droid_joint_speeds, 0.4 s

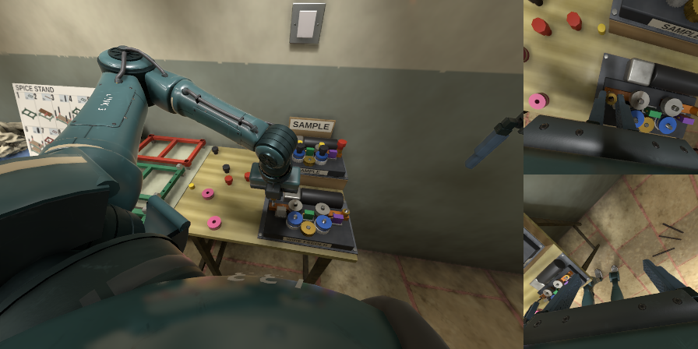R joints 105 31 -88 71 -81 104 -138, 546 -194 263, 0 0 -100, 0 -100 0, 110. L joints 108 51 -115 134 76 -80 110, 370 201 99, 24 12 -96, 44 -90 0, 18. Torso joints 347. Base. Camera 96 48 479, 59 42 -69, 58 -81 0

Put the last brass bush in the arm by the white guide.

[0.00, 0.00, 0.00, 0.00, 0.00, 0.00, 0.00, 0.00, -0.08, -0.01, -0.04, -0.01, -0.10, 0.04, 0.03, 0.86, 0.000, 0.000, 0.000, 0.000]
